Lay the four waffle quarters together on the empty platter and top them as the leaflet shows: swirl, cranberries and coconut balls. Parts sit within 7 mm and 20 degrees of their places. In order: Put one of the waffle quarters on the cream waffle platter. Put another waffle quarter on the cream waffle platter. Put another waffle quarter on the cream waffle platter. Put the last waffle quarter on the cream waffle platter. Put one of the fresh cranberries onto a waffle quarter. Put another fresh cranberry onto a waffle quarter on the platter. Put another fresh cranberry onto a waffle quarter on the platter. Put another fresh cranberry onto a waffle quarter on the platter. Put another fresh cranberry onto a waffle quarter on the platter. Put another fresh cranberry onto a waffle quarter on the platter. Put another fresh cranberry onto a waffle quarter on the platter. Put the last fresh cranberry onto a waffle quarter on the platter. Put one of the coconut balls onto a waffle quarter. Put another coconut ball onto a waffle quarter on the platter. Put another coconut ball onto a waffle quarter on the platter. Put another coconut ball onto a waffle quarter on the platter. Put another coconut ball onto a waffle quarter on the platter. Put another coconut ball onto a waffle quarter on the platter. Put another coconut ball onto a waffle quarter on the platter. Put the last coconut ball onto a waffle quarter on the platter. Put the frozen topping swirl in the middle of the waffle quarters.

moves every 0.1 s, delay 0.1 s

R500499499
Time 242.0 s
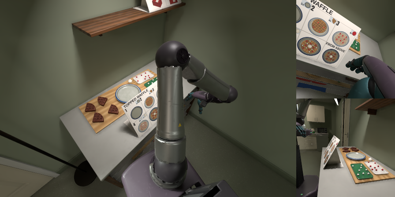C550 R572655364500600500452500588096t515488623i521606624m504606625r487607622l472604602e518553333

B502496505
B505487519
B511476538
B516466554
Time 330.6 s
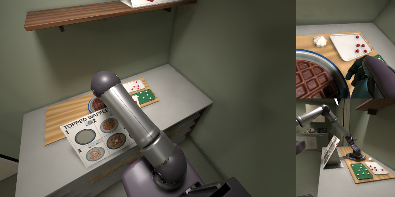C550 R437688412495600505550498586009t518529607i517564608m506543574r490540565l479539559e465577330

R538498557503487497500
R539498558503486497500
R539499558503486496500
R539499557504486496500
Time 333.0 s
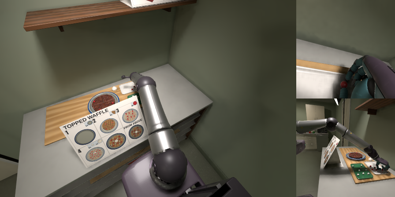C550 R474700468501599515507485599009t518529607i517564608m506543574r490540566l479539559e498608359

hold
hold
Rt500505500i501494500
hold
Ri501494500
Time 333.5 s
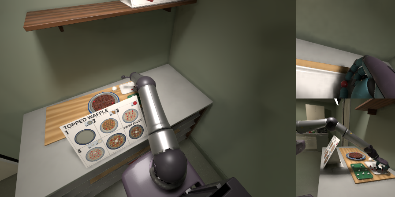C550 R474700467501599515507485599004t518533607i518560609m506543574r490540566l479539559e498608359

Ri501494499
Rt500499499i500498498
Rt500500498i500497497m500500497r500500498l500500498
R500497499t500501498i500498498r500500497
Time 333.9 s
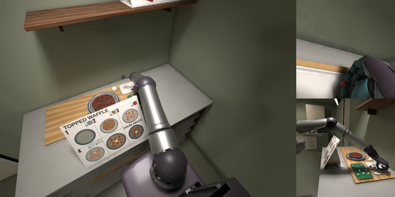C550 R474700467501599515507485599004t518532606i518558608m506543573r490540565l479539559e498608359

R500492499t500504498i500497499m500500497l501500497
R499484497t500503499m500500497r500500497e504488498
R496476495m500500497r500500497l501501498
R490472490499501500500m500500497l500501498
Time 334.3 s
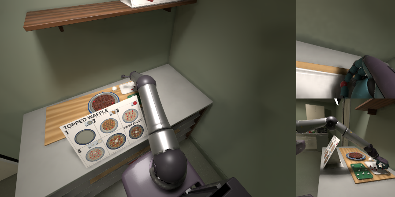C550 R473696467501599515507485599003t518533606i518558608m506543569r491540561l479539556e498604359

R482473485498503500500t500501499m500501498r499501498
R472479477498504500500
R463485470497505500500
R456491465497506501500m500500501
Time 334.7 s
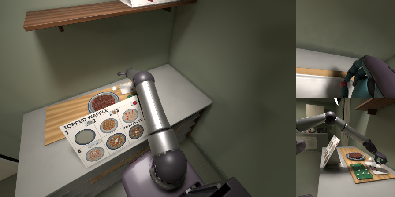C550 R465689461502599513511487599003t518533606i518558608m506544567r490541560l479540555e493596355

R450495461496507501500
R447497458496507501500e467491483
R446499457495507500500
R446498457495507500500
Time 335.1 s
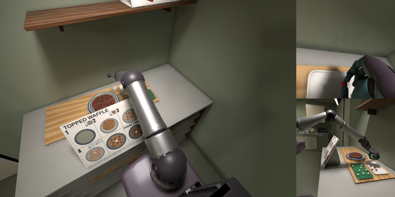C550 R448688448501600509518491598003t518533606i518558608m507544568r490541560l479540555e482591349

R446500457495507501500
R446500457496507501500
R447500457496507501500
R449501459496507501500
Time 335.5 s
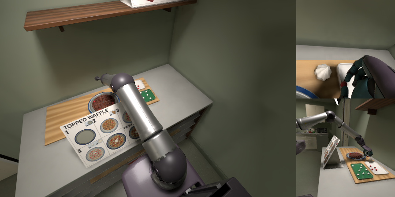C550 R430688434501600504527496596003t518533606i518558608m507544568r490541560l479540555e471592343

R453504462496506501500
R462508469497504501500
R473513477
R484515486499501500500
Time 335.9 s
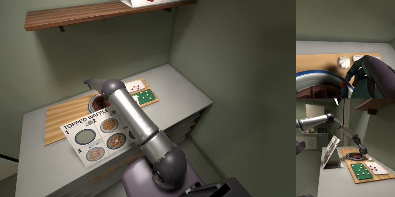C550 R416690423500600500532500595003t518533606i518558608m507544568r490541560l479540555e464596338

R493515493
R498511497e499512503
R501506499
R502502500500500501500
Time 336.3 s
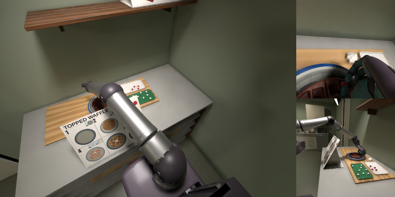C550 R414695421500600500532500595003t518533606i518558608m507544568r490541560l479540555e462599338

R502500500
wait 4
R502499500
hold
hold
Rt500501500i500498500
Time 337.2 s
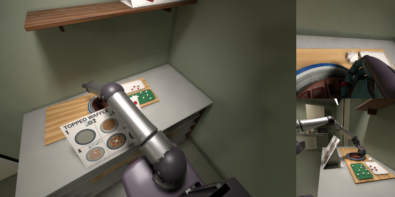C550 R414695421500600500532500595003t518533606i518558608m507544568r490541560l479540555e462599339

Rt501500500i500499500
Rt500497501i500502500
Rt500495500i500505499
Rt499496500i499506499m500500501r500500501l500500501
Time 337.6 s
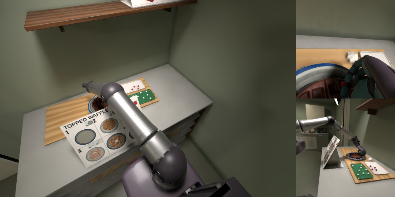C550 R414695421500600500532500595005t518532607i518559608m507544568r490541560l479540555e462599339

Rt499499500i499504500m500500503r500500502l500500502
Rt500501500m500500504r500498503
Rm500500504r500498503l500500502
R502496500m500500503r500499503l500500502
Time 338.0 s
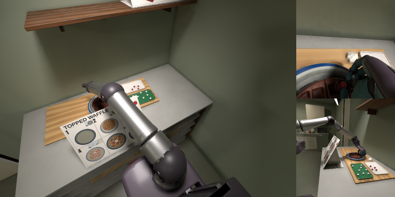C550 R414695421500600500532500595009t517530607i518564608m507544571r490540562l478540556e462599339

R502491500
R506485502500501500500m500500502
R514481504500502500500r500501502l500499501
R527482510500506500500
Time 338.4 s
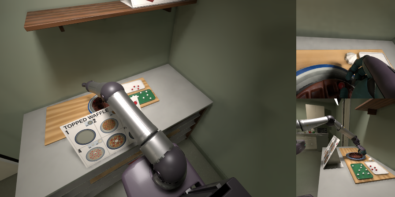C550 R415692422500600500533500594009t518530606i518564608m507544574r490540565l478540558e464597339

R542486516500510500500
R554491522500515500500l501500501
R561495525500518500500l501500501
R564498525500519500500
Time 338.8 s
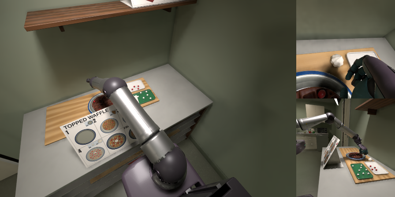C550 R428688427500600500544500590009t518530606i518564608m507544574r490540566l478539559e469592341

R565499526500519500500
R564500525500519500500e524506518
R562502525500518500500
R555506522500516500500
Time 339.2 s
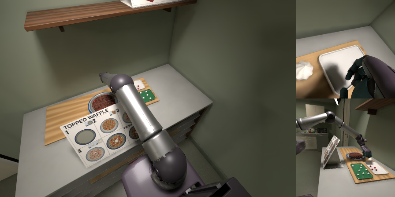C550 R449688436500600500562500578009t518530606i518564608m507544574r490540566l479539560e476593347

R547512518500514500500
R535517513500511500500
R524522508500508500500
R514524504
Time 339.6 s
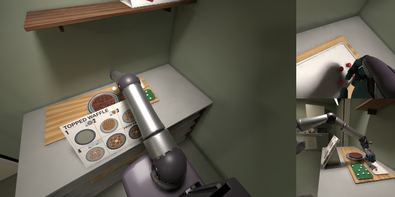C550 R463692442500600500574500568009t518530606i518564608m507544574r490540566l479539560e480599351

R506523502
R502518500
hold
hold
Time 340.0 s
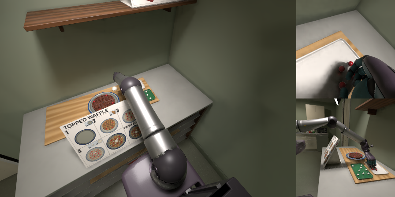C550 R466700443500600500575500566009t518530606i518564608m507544574r490540566l479539560e480604352

hold
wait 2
Rt500505500i501495500
hold
Ri501494500
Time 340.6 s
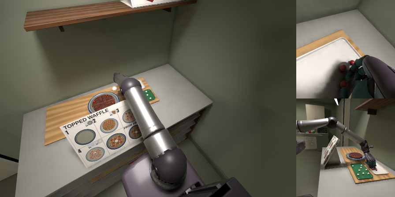C550 R466700443500600500575500566006t518532607i518562608m507544574r490540566l479539560e480604352

Ri501494500
Rt500499499i500498499m500500499r500500499
Rt500501498i500497498m500500497r500500497l500500497
R501499499i500499498
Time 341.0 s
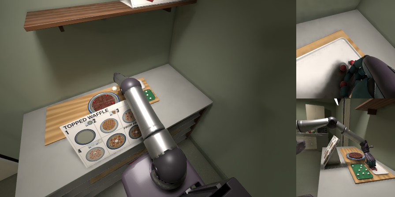C550 R466700443500600500575500566003t517533607i519558608m507544574r490540566l479539560e480604352

R501495499t500504499i500497499m500500497r500500497
R501489499m500500497r500500497l501501498
R498480497m500500497l501501498
R493473494t501503498m500500497r500500497l501501498
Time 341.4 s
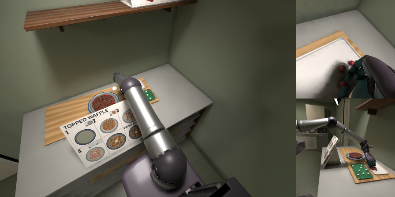C550 R466698442500600500575500566003t517533607i518558608m507544570r490540562l479540556e480602352

R484471488m500500497r500501498l500500498
R475475481
R464482473
R455488466e479490484
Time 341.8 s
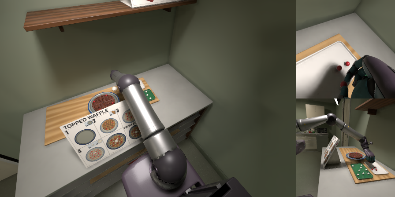C550 R460690439500600500575500566003t518534606i518558608m507544567r490541560l479540554e477595348

R448494461e474496483
R444497458e473500482
R442499457
R442500458
